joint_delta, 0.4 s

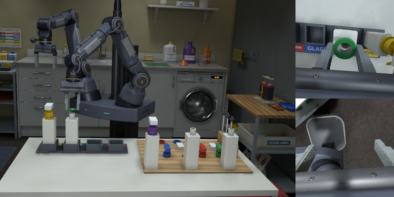R joints -2 -10 6 111 -19 82 11, 307 -260 356, 0 0 -100, 0 -100 0, 110. L joints -50 46 -38 91 -6 47 53, 527 75 212, 24 14 -96, 50 -87 0, 41. Torso joints 578. Base. Camera 1867 1034 635, -90 -38 -22, -40 91 5

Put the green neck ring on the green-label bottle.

L505513503499501493501492 B500500500
